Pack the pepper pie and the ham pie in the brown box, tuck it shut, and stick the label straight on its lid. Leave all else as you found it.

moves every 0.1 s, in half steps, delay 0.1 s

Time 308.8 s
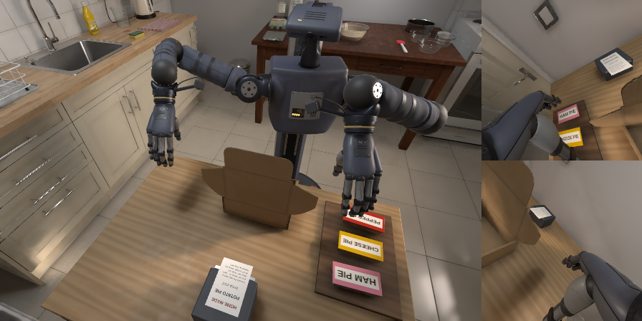C543 R448624395500600500493500400096t515488623i521606624m504606625r487607622l472604602e434588497 L558614344500600500507500600096t515512623i521394624m504394625r487393622l472396602e628599397

hold
R500496500 L500496500
R500490500e500490500 L500490500e500490500
R500482500e500480500 L502480501e500480500
R502472501e500472500 L502472501e503472499
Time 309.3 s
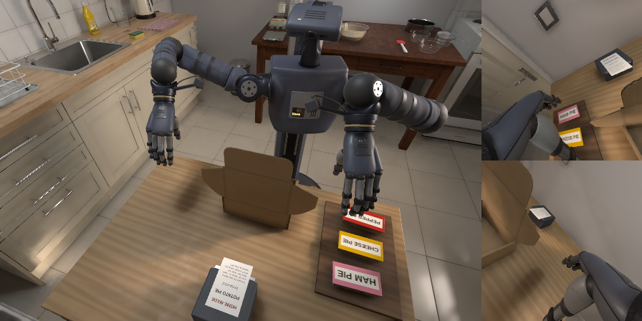C543 R448622395500600500493500400096t515488623i521606624m504606625r487607622l472604602e434587497 L558612344500600500507500600096t515512623i521394624m504394625r487393622l472396602e628598397

R502464501e500464500 L502464501e500464500
R500456500e500458500 L500456500e500458500
R500448500e501454498 L500448500e497452501
R500448500e501454498 L500448500e497452501
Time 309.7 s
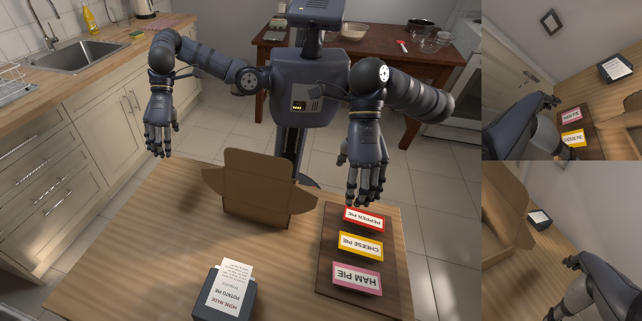C543 R448614395500600500493500400096t515488623i521606624m504606625r487607622l472604602e434579497 L558603344500600500507500600096t515512623i521394624m504394625r487393622l472396602e628591397

R500454500e500456500 L500454500e500456500
R500456500e500456500 L500456500e500456500
R502456501e500456500 L500456500e500456500
R502456501e500456500 L500456500e500456500
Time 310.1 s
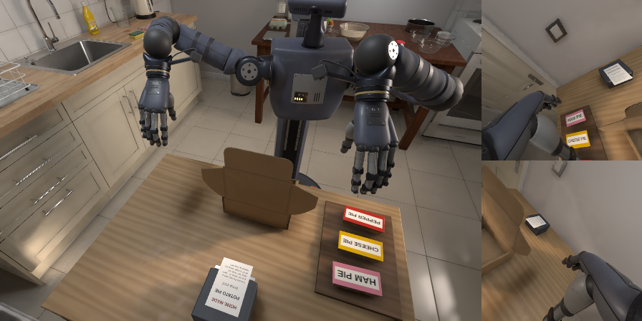C543 R448603395500600500493500400096t515488623i521606624m504606625r487607622l472604602e434569497 L558593344500600500507500600096t515512623i521394624m504394625r487393622l472396602e628580397

R500456500e500456500 L502456501e500458500
R500456500e500458500 L502456501e500458500
R500458500e500458500 L500460500e500458500
R500458500e500458500 L500458500e500458500
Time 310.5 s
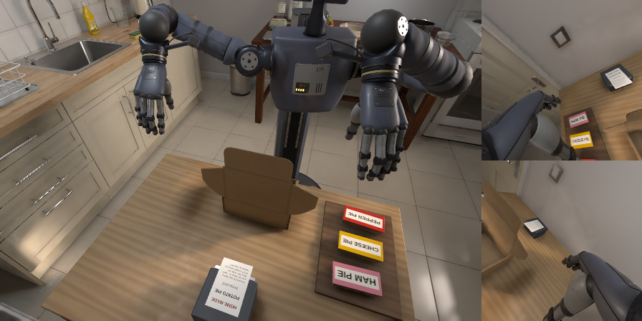C543 R448594395500600500493500400096t515488623i521606624m504606625r487607622l472604602e434560497 L559583344500600500507500600096t515512623i521394624m504394625r487393622l472396602e628571397

R500460500e500458500 L500460500e500460500
R502458501e500458500 L500458500e500458500
R502456501e500458500 L500458500e500456500
R500456500e500458500 L500456500e500456500
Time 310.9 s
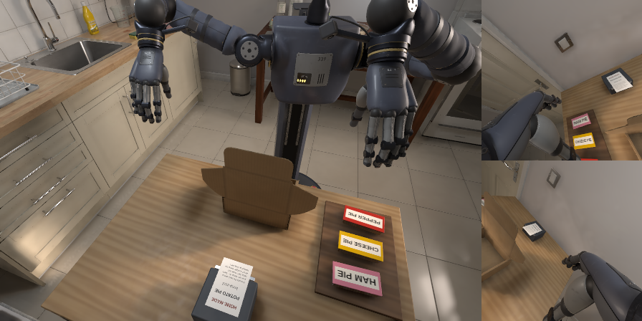C543 R449584395500600500493500400096t515488623i521606624m504606625r487607622l472604602e434551497 L558574344500600500507500600096t515512623i521394624m504394625r487393622l472396602e628562397

R500458500e500458500 L502458501e500458500
R500460500e500458500 L502458501e500460500
R500460500e500460500 L500460500e500460500
R500460500e500460500 L500460500e500460500
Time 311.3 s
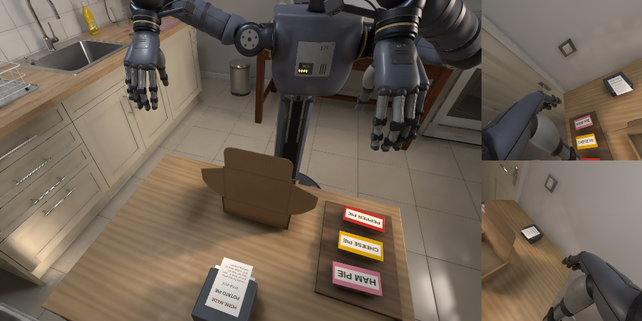C543 R448575395500600500493500400096t515488623i521606624m504606625r487607622l472604602e434541497 L559565344500600500507500600096t515512623i521394624m504394625r487393622l472396602e628553397

R500460500e500460500 L500460500e500460500
R500460500e500460500 L500460500e500460500
R502460501e500460500 L500462500e500460500
R502462501e500462500 L502462501e503462499
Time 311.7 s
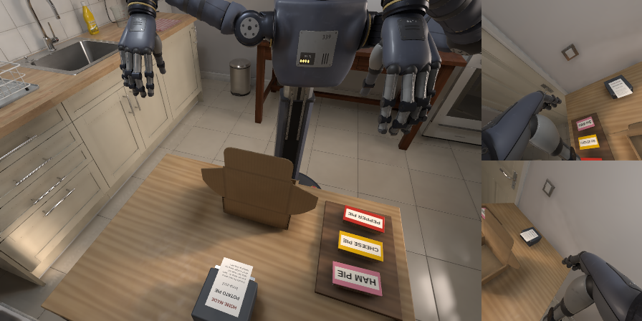C543 R448567395500600500493500400096t515488623i521606624m504606625r487607622l472604602e434533497 L558557344500600500507500600096t515512623i521394624m504394625r487393622l472396602e628544397

R500468500e499464502 L502468501e503466499
R500476500e497468501 L500476500e504472498
R500486500e497480501 L500486500e503482499
hold
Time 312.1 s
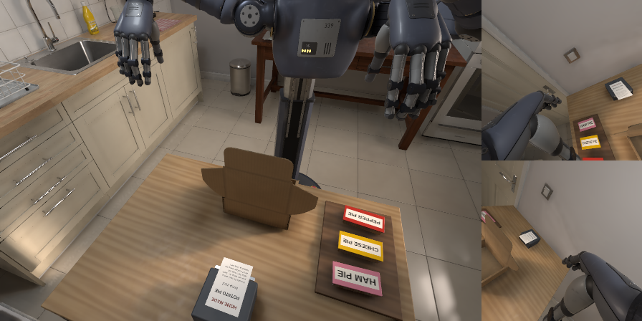C543 R448560395500600500493500400096t515488623i521606624m504606625r487607622l472604602e434525497 L558550344500600500507500600096t515512623i521394624m504394625r487393622l472396602e628536397

hold
hold
hold
hold
B500500493
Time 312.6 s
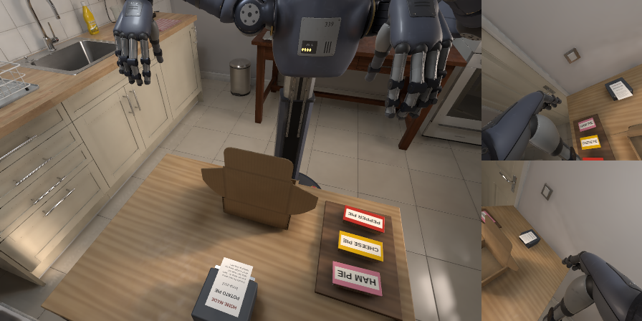C543 R448560395500600500493500400096t515488623i521606624m504606625r487607622l472604602e434524497 L558550344500600500507500600096t515512623i521394624m504394625r487393622l472396602e629536397

B500500477
R499498502 L497498501 B500500459
B500500448
R494500506 B500500449
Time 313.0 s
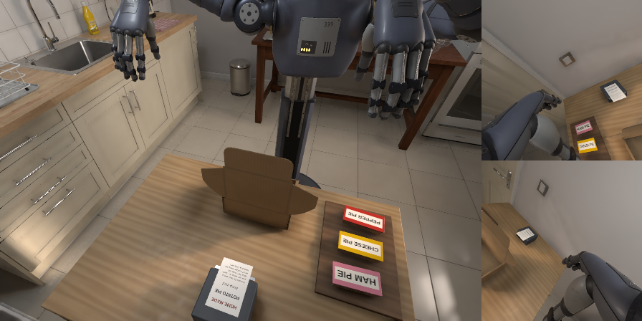C543 R443560402500600500487500401096t515488623i521606624m504606625r487607622l472604602e434524505 L550550345500600500513500599096t515512623i521394624m504394625r487393622l472396602e622536393

B500500460
B500500479
hold
R510498492 L512502493
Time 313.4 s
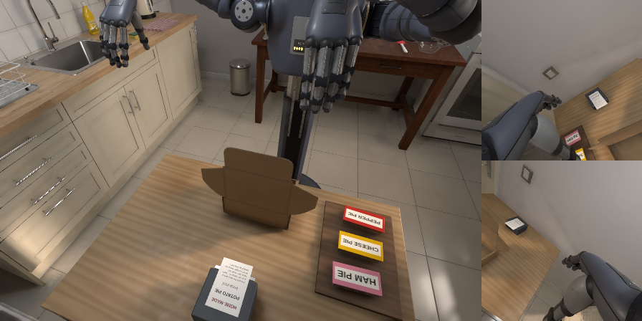C543 R431560419501600499475500403096t515488623i521606624m504606625r487607622l472604602e436524521 L529550349501600500525500597096t515512623i521394624m504394625r487393622l472396602e609535387

hold
hold
R495500504 L495498504
hold
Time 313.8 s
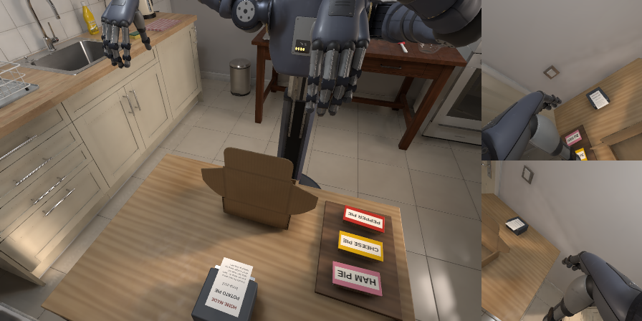C543 R433560417500600500475500403096t515488623i521606624m504606625r487607622l472604602e436524520 L532550348500600500524500597096t515512623i521394624m504394625r487393622l472396602e610536387

hold
hold
hold
R491498503t500501501i500499501m500498500r500498500l500499501 L506510502
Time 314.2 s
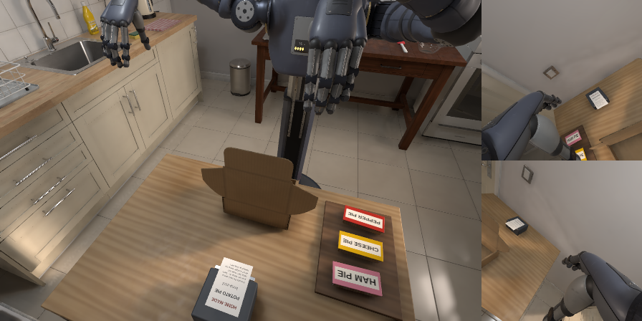C543 R432560417500600500475500403096t515488623i521606624m504606625r487607622l472604602e436524520 L531550348500600500524500597096t515512623i521394624m504394625r487393622l472396602e610536387

R479496505t500510501i500490501m500490500r500490500l500493504 L509516504
R485496504t500511501i500488501m500488500r500488500l500492504e488528497 L508512503
R496498502t500515501i500486500m500488500r500488500l501492504e478548490
Rt500513500i500488500m500488500r500488500l501491504e476556486
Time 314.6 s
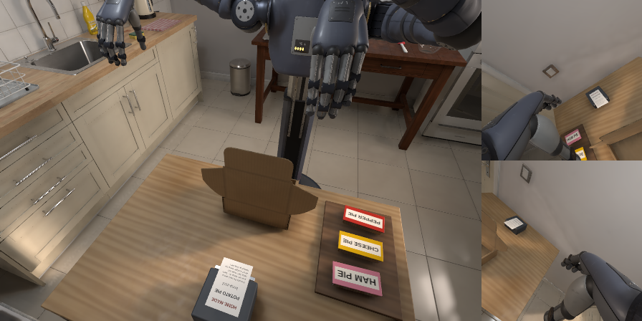C543 R429560418500600500475500403087t515496624i521597625m504598625r488598622l472599605e435527520 L533552348500600500524500597096t515512623i521394624m504394625r487393622l472396602e612537387

Rt500513500i500488500m500488500r500488500l500493503e476558482
R489498502t500513500i500487500m500488500r500488500l500490502e481552482 L504510501500502500500t500494501i500506501m500507500r500507500l500505503
R466492508t500512500i500488500m500488500r500488500l500488501e490532493 L519532503t500489501i500512501m500512500r500512500l500509505
R450492510499500497500t500510500i500488500m500488500r500488500l500489500 L538558504500504500500t500489501i500513501m500512500r500512500
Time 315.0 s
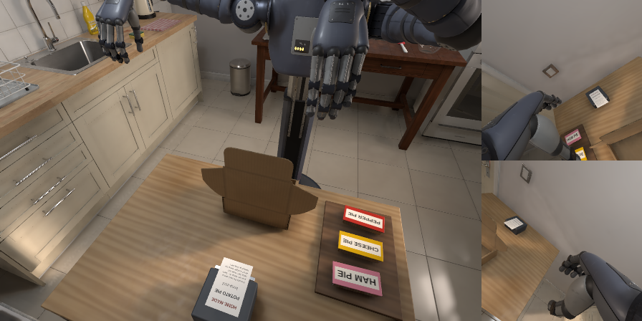C543 R428559418500600500475500403057t515511624i521581625m504584625r488584622l472589609e430539517 L533553348500600500525500597096t515511623i521396625m504395625r488394622l472396603e612538386

R451496505497500493500t500509500i500493500m500488500r500488500l500490499 L552578506t500494500i500505500m500505500r500505500l500504502
R463508494498500489500t500507500i500495500m500495500r500495500l500490500 L558592507500504500500t500495500i500503500m500504500r500504500l501503501
R486522481495502482500t500502500i500497500m500495500r500496500l500495500 L562600508500506500500t500492501i500503500
R513540466492502476500t500503500l500496500 L564602509502506501500t500498500i500501500m500502500r500501500l501500500e584558511
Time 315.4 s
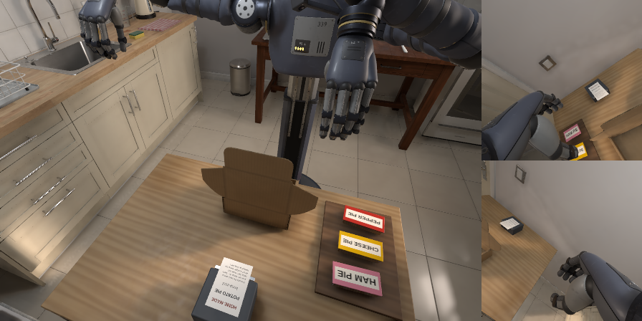C543 R419559419504600498475499403034t515522624i521571625m504571625r488571622l472576609e429543516 L541566350500600500527500596079t515500624i521407626m504406625r488405622l472404607e625549385

R541554450491502470500t500505499i500496499m500497499 L564604509503506499500m500501500r500501500l500501500
R561564442491504467500t500501500i500499500m500499500 L565602510500506500500m500501500
R571568437489504466500t500501500e494540477 L564604509500506500500
R575568435488504463500e493550474 L565604510500506500500
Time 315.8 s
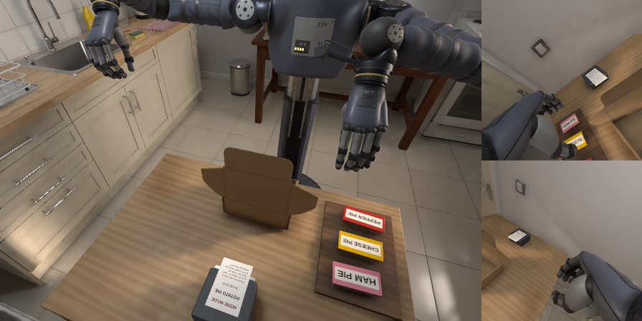C543 R427570409527596492473499404025t515527624i521567625m504567625r488569622l472571609e426553511 L557591352500600500532500595075t515498624i521408626m504408625r488407622l473407607e643562389

R575570435488504463500e497572464 L565604510500506500500i500501500
R574570436488504463500 L564602509500504500500
R574572436488502463500 L562602508500504500500
R572570435488504463500 L563602511500506500500e558524546
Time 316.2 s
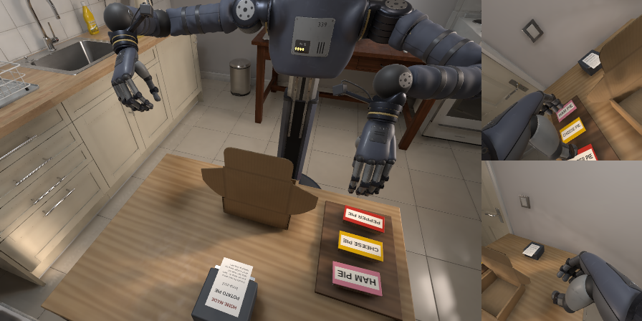C543 R444585395551584484470499404027t515526624i521568625m504568625r488569622l472570609e426568503 L571614354500600500536500593074t515498624i521409626m504409625r488408622l473407607e658572397

R570570439489504466500 L561600510500506500500
R566562445490504469500 L557588509500504500500
R554552455491502474500 L546574507500504500500
R541540465493502481500 L535556505
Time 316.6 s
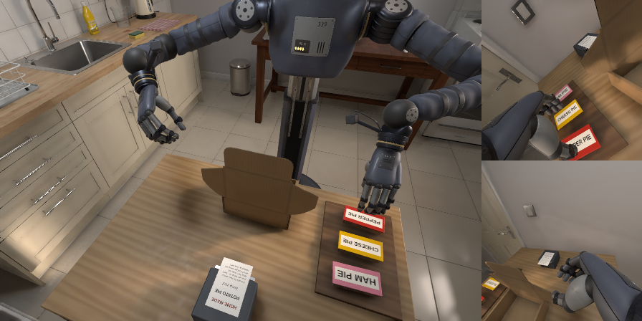C543 R460599381570567476468500405027t515526624i521568625m504568625r488569622l472570609e430586494 L584635356500600500539500592074t515498624i521409626m504409625r488408622l473407607e669577407

R526528476494502487500 L524538504500502500500
R516516487497502491500 L514522504
R508506496 L506508502
hold
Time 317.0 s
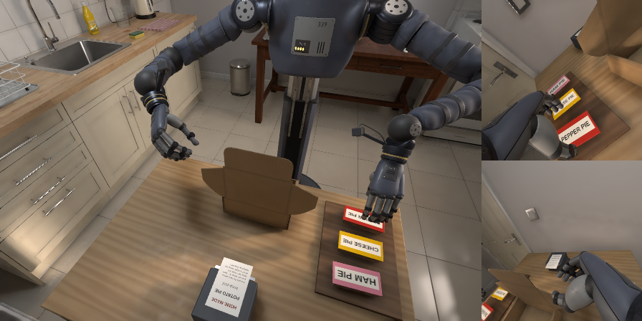C543 R467605376577558473467500405027t515526624i521568625m504568625r488569622l472570609e434594490 L589644357500600500541500591074t515498624i521409626m504409625r488408622l473407607e673579411

R500500500
hold
L500502500
L500510500
L502520501
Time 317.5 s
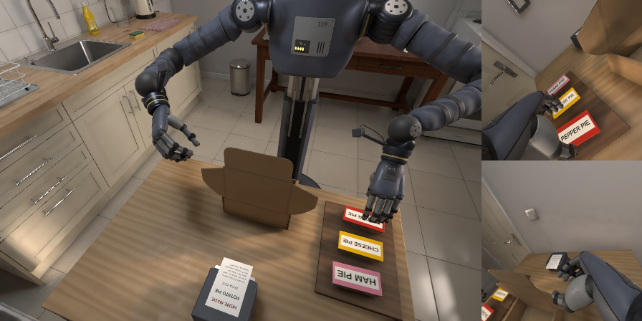C543 R467605375577557473467500406027t515526624i521568625m504568625r488569622l472570609e434594490 L590645357500600500541500591074t515498624i521409626m504409625r488408622l473407607e673579411

L501534503
L501546503
L502554504
L503554502
